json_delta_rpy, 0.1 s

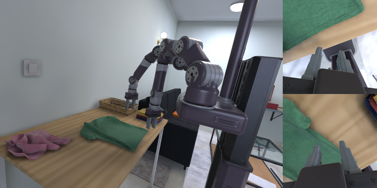R 529 -174 133, 0 0 -100, -56 -83 0, 40. L 297 -46 93, 0 0 -100, -56 -83 0, 34. Base. Camera 70 759 463, 37 -91 -19, -91 -40 14

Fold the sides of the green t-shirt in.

{"right": {"position": {"x": -0.3, "y": 0.1, "z": 0.2}}, "left": {"position": {"x": -0.3, "y": 0.1, "z": 0.1}}, "base": {"forward": 0.8, "left": -0.5, "turn_left": 0.5}}
